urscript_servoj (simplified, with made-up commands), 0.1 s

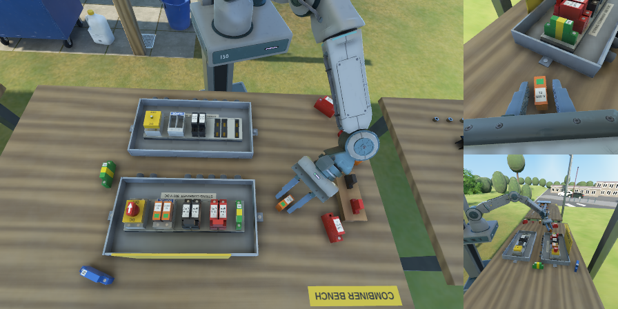R joints -10 64 -5 63 122 -59 114, 769 -82 35, 24 -75 -61, -95 -31 0, 36. Torso joints 504. Base. Camera 862 -293 606, -42 18 -89, 31 95 5
servoj([-0.1736, 1.1085, -0.0865, 1.1041, 2.1290, -1.0330, 1.9944])
rq_move(172)
set_torso([0.504])
set_base([0.000, 0.000, 0.0000])

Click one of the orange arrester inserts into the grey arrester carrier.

servoj([-0.1736, 1.1095, -0.0861, 1.1022, 2.1292, -1.0339, 1.9937])
rq_move(255)
set_base([0.000, 0.000, 0.0001])
